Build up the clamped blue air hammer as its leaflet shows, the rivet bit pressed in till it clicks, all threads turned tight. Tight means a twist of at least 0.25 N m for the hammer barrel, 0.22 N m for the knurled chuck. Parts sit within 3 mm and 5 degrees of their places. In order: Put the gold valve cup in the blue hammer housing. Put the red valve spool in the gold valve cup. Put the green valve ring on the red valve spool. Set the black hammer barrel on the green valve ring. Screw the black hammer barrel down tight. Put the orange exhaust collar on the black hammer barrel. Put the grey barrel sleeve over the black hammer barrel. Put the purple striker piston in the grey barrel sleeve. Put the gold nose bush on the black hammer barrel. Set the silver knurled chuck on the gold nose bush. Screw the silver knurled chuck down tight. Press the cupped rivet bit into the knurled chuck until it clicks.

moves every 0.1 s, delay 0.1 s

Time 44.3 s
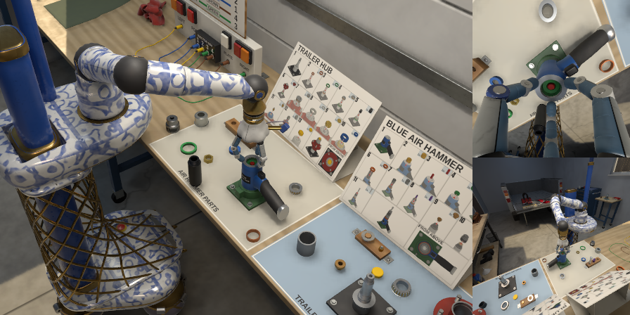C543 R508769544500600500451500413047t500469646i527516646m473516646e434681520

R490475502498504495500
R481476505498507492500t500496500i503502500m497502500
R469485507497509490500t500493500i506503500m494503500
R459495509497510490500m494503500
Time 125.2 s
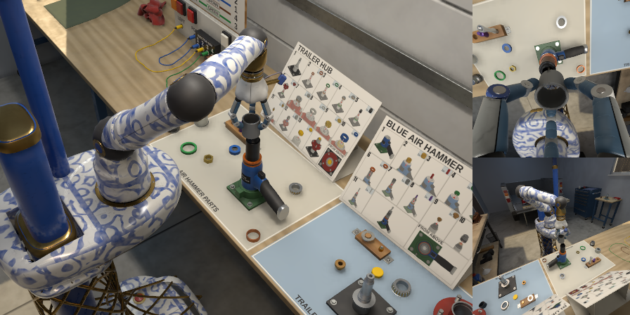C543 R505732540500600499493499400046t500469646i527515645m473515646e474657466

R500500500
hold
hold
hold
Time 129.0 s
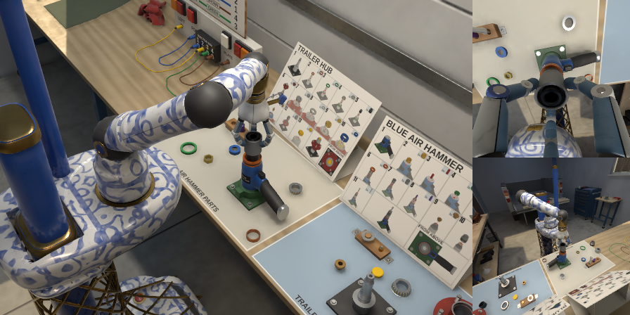C543 R507753543500600501494501400046t500469646i527515645m473515646e483664469

R500510500t500504499i495497499m505497499
R500503500t500499500i501500500m499500500e502505498
Rt500499500i501501500m499500500e501503498
Rt500498500i501501500m498501500
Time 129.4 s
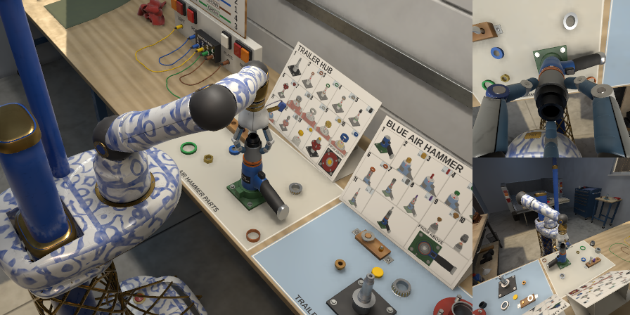C543 R507758543500600501494501400047t500469646i528515646m473515646e485667469

Rt500498500i502501500m498501500
Rt500495500i505503500m495503500
Rt500495500i505503500m495503500
Rt500495500
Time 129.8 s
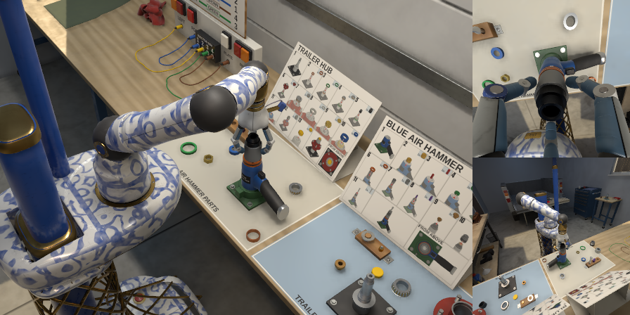C543 R507758543500600501494501400056t500464646i532518646m469517646e485667469

Rm498502500
Ri501501501
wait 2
R500488500
R500475500
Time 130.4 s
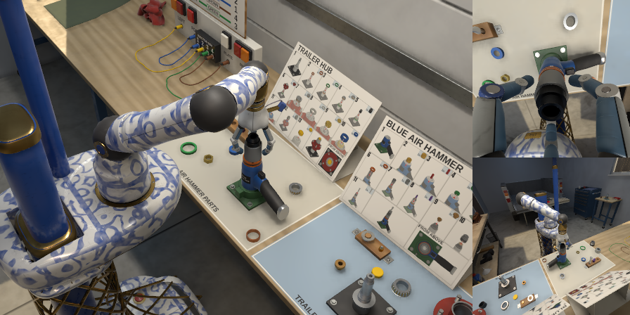C543 R507758543500600501494501400064t500460646i535520647m466520646e485667469

R499466500
R499463504501499499500t500502501i497499500m502499501
R498468519503495496500t500507501i492496500m507496501
R496475535504491492500t500511501i489494500m510494501
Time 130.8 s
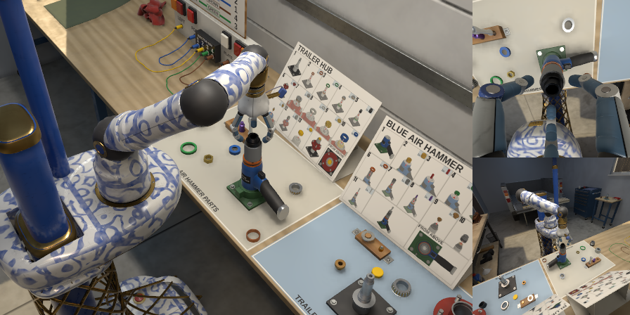C543 R507746543501600501495502400064t500460646i535520647m466520646e480661468

R494484544506489489500t500502499i497498499m502499499
R493491546508488488500t500508498i490494497m510494497e505496518
R494493546509489488500t500504500i497498500m504498500
R494494547510489488500t500507499i493496498m508496498
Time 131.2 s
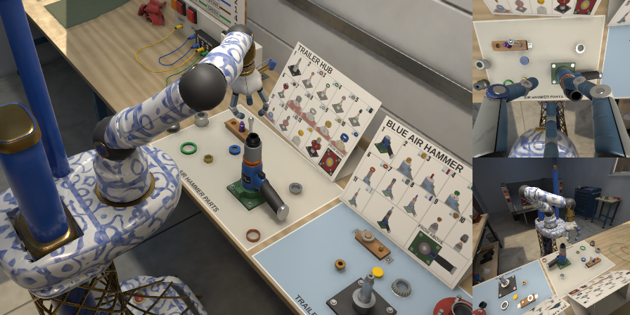C543 R505736561515598512512510401047t500468646i526515646m473516646e480658476

R493496548510489488500t500499501i501501501m499501501
R493497548511490489500t500502499i498499499m503498499
R494498550510490491500t500500501i502501501m498501501
R494501552507490494500
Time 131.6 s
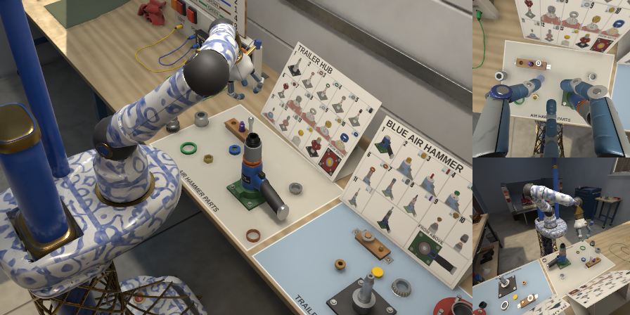C543 R503734583528592529530520407037t500472646i522513645m478513646e481655486

R495511550501491500500e520518542
R497523546494492506500i501500501
R498538535489495509500
R498548525487497509500
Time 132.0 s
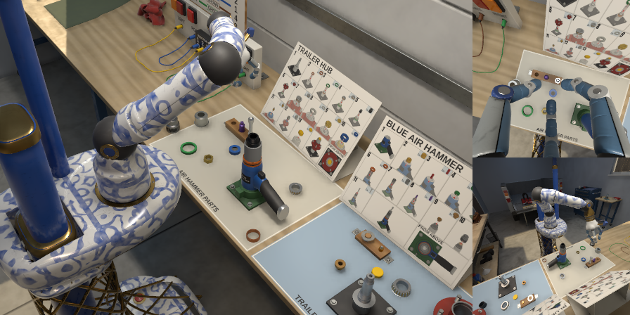C543 R500739604524591533542521412038t500473647i523513646m477513646e489662504

R499552515487498510500
R500554508487499510500
R501553504487499509500e509541532
R500550502488499507500e506540528
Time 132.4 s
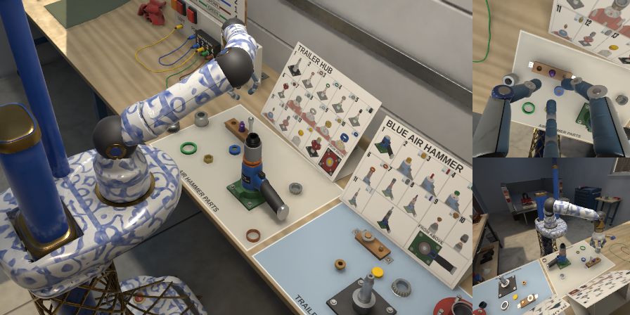C543 R499761612508599514543509410038t500473647i524513647m477513646e495678524

R500540500492500505500
R500528500496500503500
R500514499
hold
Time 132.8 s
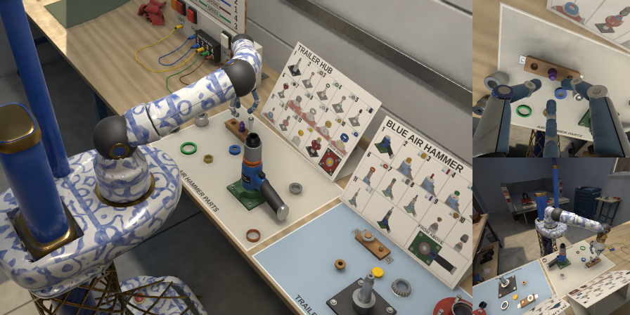C543 R499777612500600501543501410038t500473647i524513647m477513646e496692533

hold
hold
hold
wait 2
R500509500
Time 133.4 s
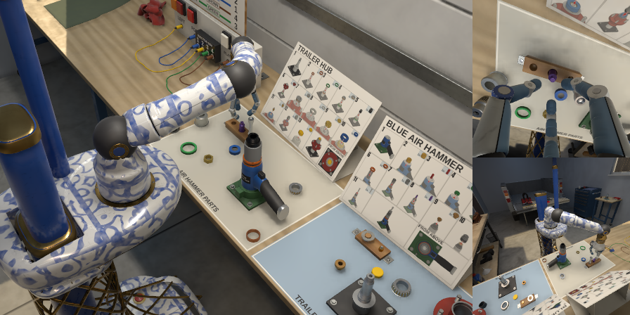C543 R499779612500600501543501410038t500473647i524513647m477513646e497693533

R501519499499500500500
R502525499
R501526499
R500523499
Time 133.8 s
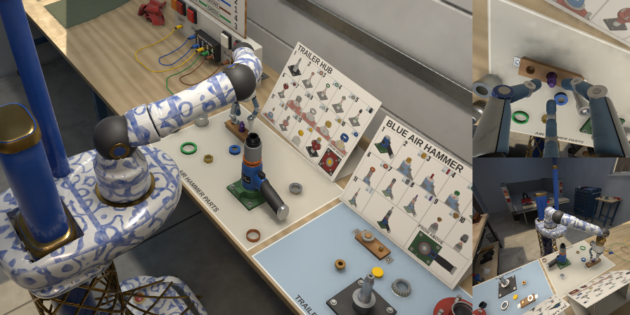C543 R499787612500600500543500410038t500473647i524513647m477513646e497697535

R500518500
R500510500
hold
hold
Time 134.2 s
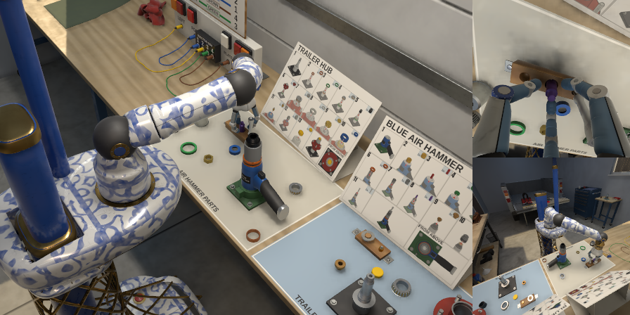C543 R499795611500600500543500410038t500473647i524513647m477513646e497701536

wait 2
Rt500506500i495497500m504497501
Rt500512500i490495500m509495501
Rt500513500i489494500m510494500
Rt500511500i489494500m511494500
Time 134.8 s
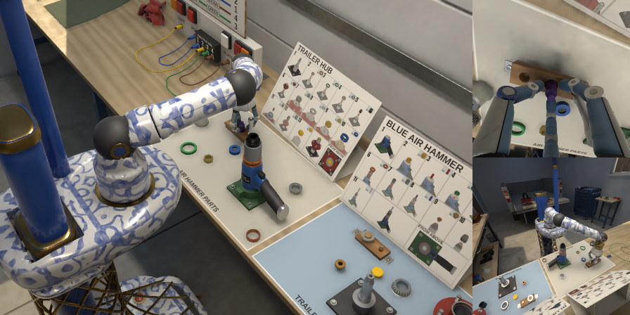C543 R499794611500600500543500410025t500481647i518510647m482511647e497701536

Rt500503498i496497497m505497497
Rt500505496i492495495m508496495
Rt500508494i490494492m510494493
Rt500508496i490494494m509495495
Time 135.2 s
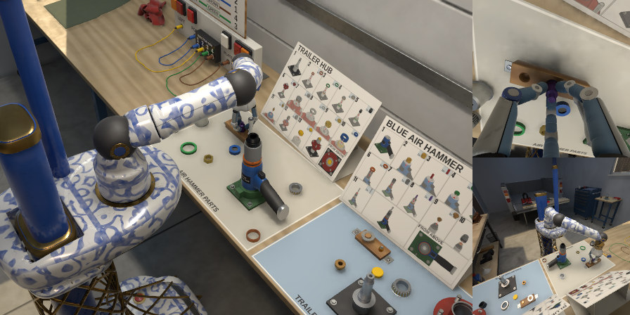C543 R499795611500600500543500410016t500485647i514508647m487508646e497701536

hold
Rt500507497i491495495
hold
hold
R500488500
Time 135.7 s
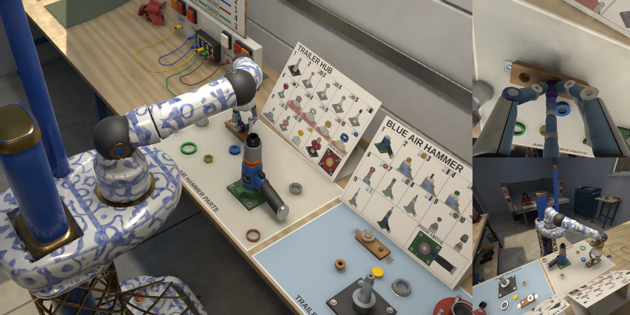C543 R499795611500600500543500410014t500485646i514508646m487507646e497701536

R500476500
R500467500
R500462500i490494495m509495495
R500455499t500509496i489493494m510494494
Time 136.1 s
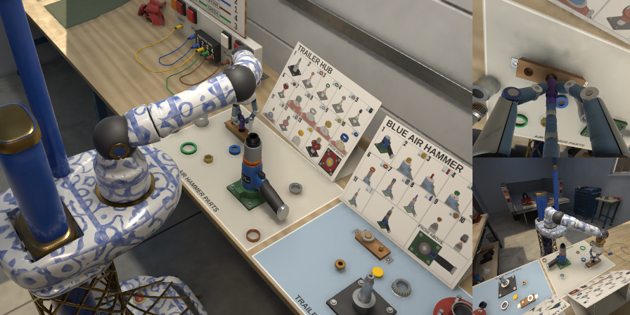C543 R499786612500600500543500410014t500485646i514508646m487507646e497696535

R500450500t500510495i487492493m512493493
R500448500t500511494i486492492m513493492
R500448499499501500500e494479495
R500448496
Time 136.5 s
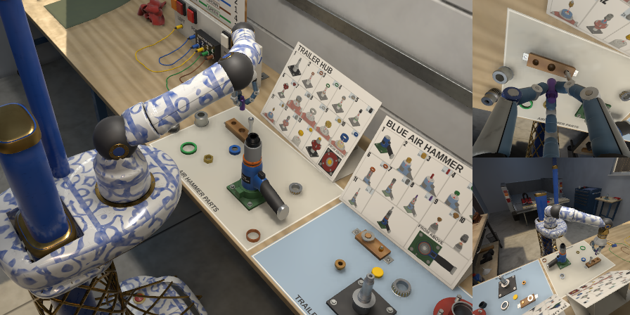C543 R499765611500600500543500410014t500486646i514508646m487507645e494684532

R501450492500501500500
R501453483500503500500
R502458473499504501500
R503471462499506501500
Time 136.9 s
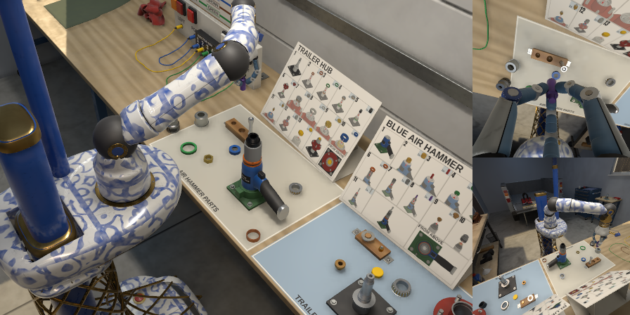C543 R500743607501600500541500409014t500486645i514508646m488507645e492674526

R504484454500508500500
R504493449500509500500
R504498447499509501500
R504500448499510501500e493491453
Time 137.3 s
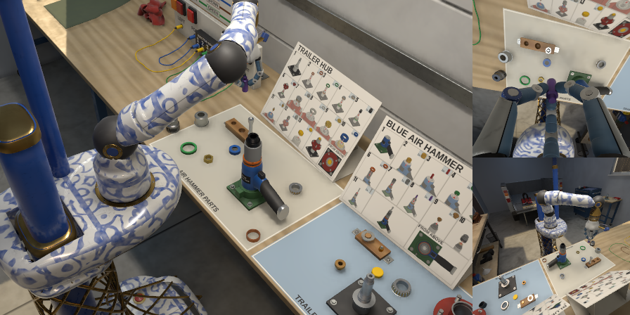C543 R501734588501600501531500405014t500486645i514508646m488507645e490664507

R504500448500511501500
R504500447499512501500
R504500447499512501500
R504501450499512501500
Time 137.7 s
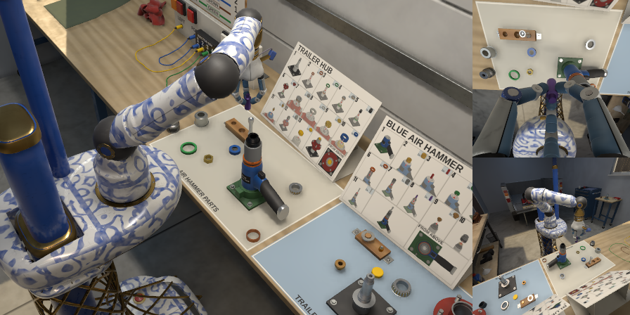C543 R503734568500600501517501401014t500486645i514508646m488507645e485659486

R504500453499512500500
R503500463500510500500
R502500474500507501500
R502500486499504501500
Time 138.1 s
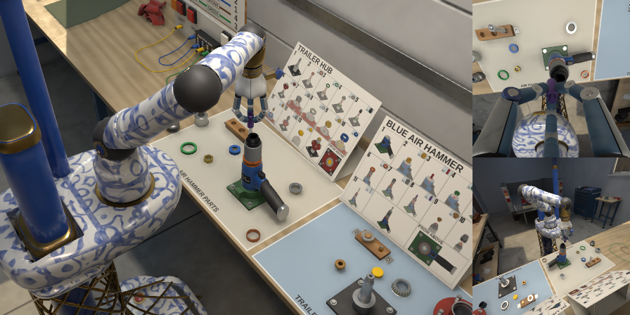C543 R505734546500600501498501400014t500486645i514508646m488507645e476656470

hold
Rt500510495i486491492m512492493
hold
hold
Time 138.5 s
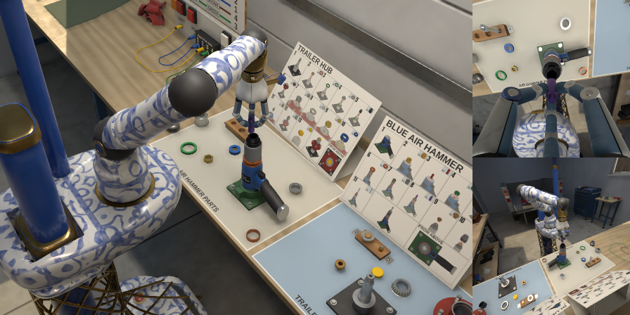C543 R505734542500600500494500400014t500486645i514508646m487507645e475656468

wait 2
R500501500
R502503501499500500500
R503504501498500501500
R503504501
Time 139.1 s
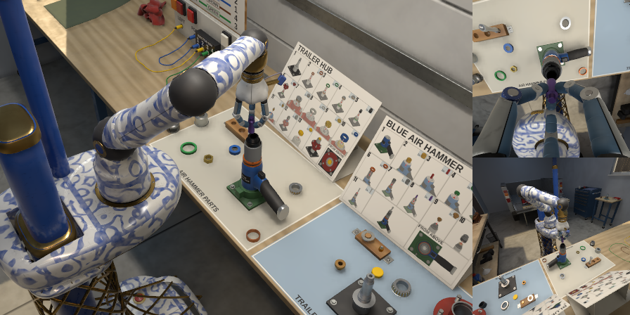C543 R506735542500600499494499400014t500486645i514508646m487507645e475656469

R503504501499500501500
R503504501498500501500
R502504502
R501505501
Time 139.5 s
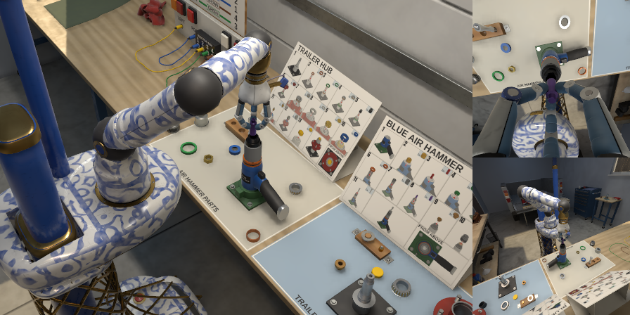C543 R507737543498600496494496400014t500486645i514508646m487507645e478657471

R500505500
R499505500
R499505500
R500505500
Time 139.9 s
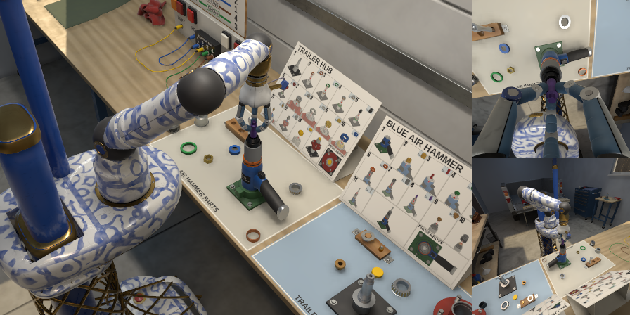C543 R507739543498600496494496400014t500486645i514508646m487507645e479658472

R500505500
R500505500
R500505500
R500505500
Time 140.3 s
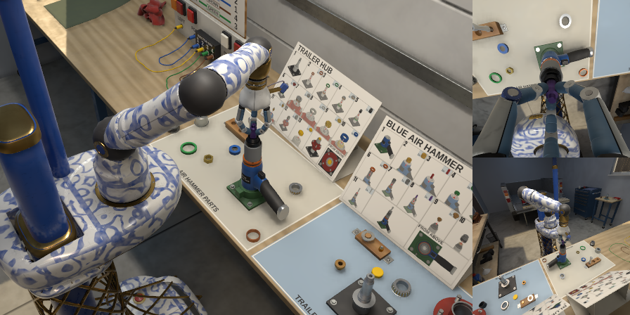C543 R507742543498600496494496400014t500486645i514508646m487507645e479659472

R500505500
R500503500
hold
hold
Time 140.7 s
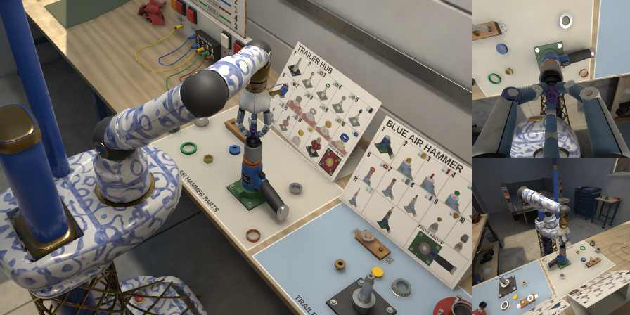C543 R507744543498600496494496400014t500486645i514508646m487507645e480659472

Rt500507497i491494495m508495496
Rt500502499i498498499m502499499
Rt500499500i501500500m499500500
Rt500499500i501501500m499501500
R500500500t500498500i501501500m499501500
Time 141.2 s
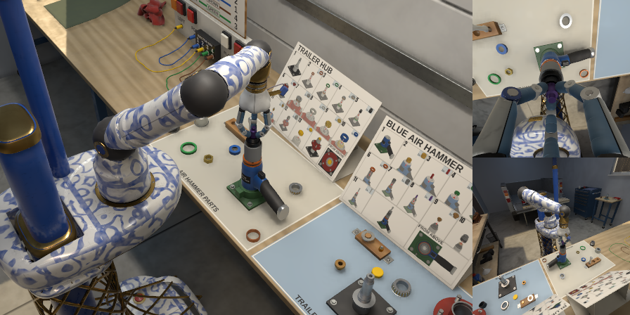C543 R507744543498600496494496400016t500485646i515508646m486508646e480659472

Rt500498500i502501500m498501500
Rt500495500i504502500m496503500
Rt500495500i504502500m495503500
Rt500495500i503502500
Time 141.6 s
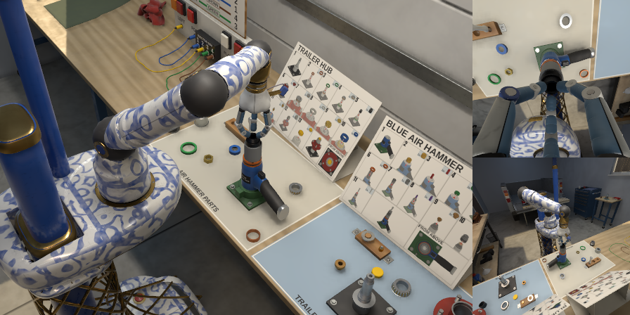C543 R507744543498600496494496400021t500482646i517509646m484509646e480659472

Rm497502501
Rt500498501
hold
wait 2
R503490496501502499500
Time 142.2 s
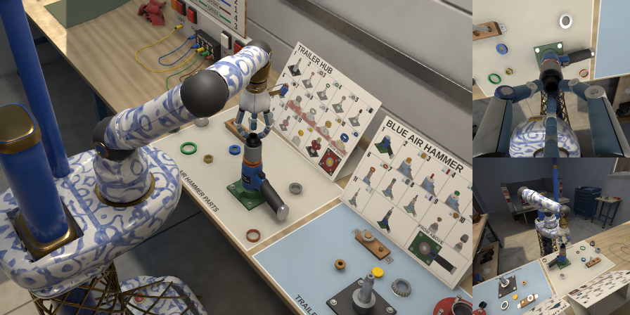C543 R507744543498600496494496400031t500476647i520511646m480512647e480659472

R507481490502504497500
R514483480502507494500
R522489471503509491500t500498500i503502501m498501500e479495476
R525493467504511488500t500492500i507505501m493504500
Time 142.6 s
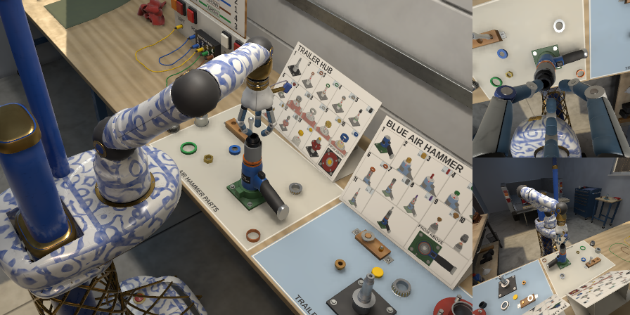C543 R510739540501600498490498401031t500476647i520511646m480512647e475657468

R526495465504511486500t500491500i508505501m492504500
R526497465503511486500i506504500
R526499465503510485500
R526504465503510485500
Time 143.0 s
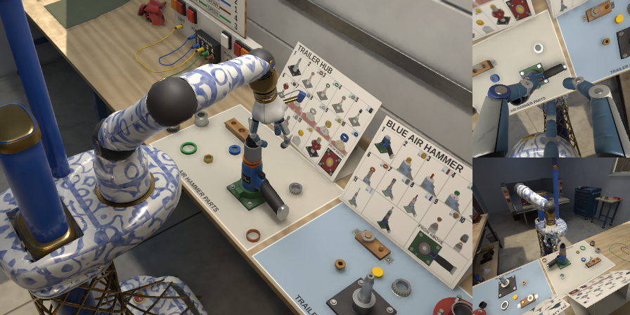C543 R523736524522598503472509404047t500468647i527516647m473515647e464654457

R526509465502510485500
R527516466501509484500e490499493
R527523466501509485500e498503494
R526529467501508492500e509510494
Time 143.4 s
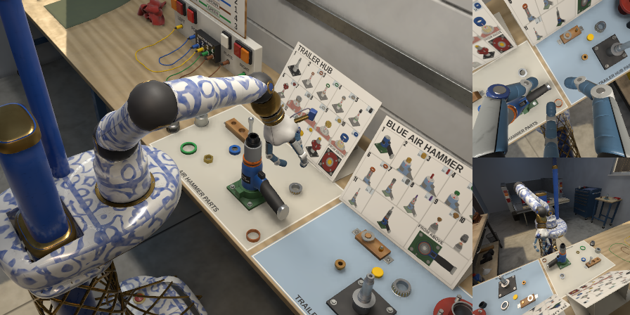C543 R534739510541591502463519409049t500467647i528516647m472516647e457653452

R526533469500507500500e519520492
R526536470500507507500e527529491
R524538471501507513500e531535491
R523540472501506516500e534540493
